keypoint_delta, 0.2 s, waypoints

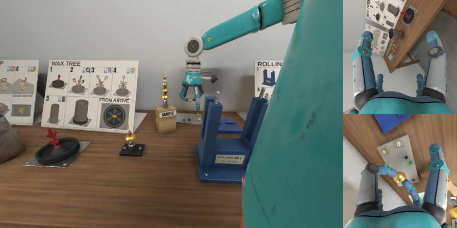R 86 186 515, -1 100 2, -97 0 -25, 19, tips 0 -17 110, 77 0 121, 0 16 111, -77 0 121. L -393 -37 -95, -16 57 80, 92 38 -8, 126, tips 0 73 123, 73 0 123, 0 -73 123, -73 0 123. Base. Head -53 26. Camera 286, 0 44 90, 100 0 0

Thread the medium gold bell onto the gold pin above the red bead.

R500448476478499517508499519t500504497i499500500m500492496r500500500 L500500500 B500500500
